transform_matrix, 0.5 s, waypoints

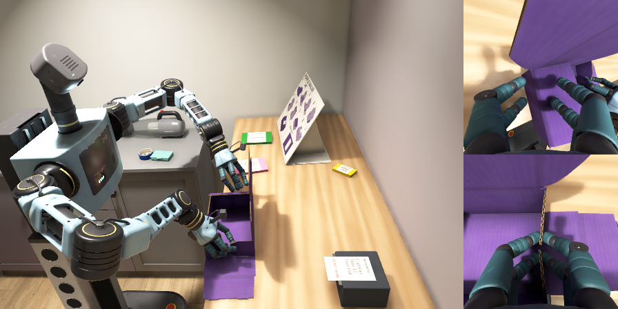R 495 -115 880, 59 3 -81, 5 -100 0, 0, tips 19 -5 130, 19 7 130, -19 6 130, -19 -7 130. L 512 116 947, 43 -52 -74, -21 -85 48, 45, tips 19 31 131, 19 -30 131, -19 -30 131, -19 24 129. Base. Camera 643 -847 1643, -13 85 -51, 99 9 -9
right matrix: 0.808 0.055 0.586 0.495 0.045 -0.998 0.032 -0.115 0.587 0.001 -0.810 0.880; gripper: 0.000; thumb: 0.019 -0.005 0.130; index: 0.019 0.007 0.130; middle: -0.019 0.006 0.130; ring: -0.019 -0.007 0.130
left matrix: 0.879 -0.208 0.428 0.512 0.049 -0.855 -0.517 0.116 0.474 0.476 -0.741 0.947; gripper: 0.045; thumb: 0.019 0.031 0.131; index: 0.019 -0.030 0.131; middle: -0.019 -0.030 0.131; ring: -0.019 0.024 0.129
base: 0.000 0.000 0.000

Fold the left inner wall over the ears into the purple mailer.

right matrix: 0.817 0.056 0.574 0.495 0.045 -0.998 0.032 -0.116 0.574 -0.001 -0.819 0.873; thumb: 0.018 0.012 0.120; index: 0.019 -0.021 0.112; middle: -0.019 -0.021 0.112; ring: -0.019 0.020 0.112
left matrix: 0.806 -0.127 0.578 0.518 0.049 -0.959 -0.279 0.093 0.589 0.253 -0.767 0.924; gripper: 0.048; thumb: 0.019 0.032 0.131; index: 0.019 -0.032 0.131; middle: -0.019 -0.032 0.131; ring: -0.019 0.038 0.131
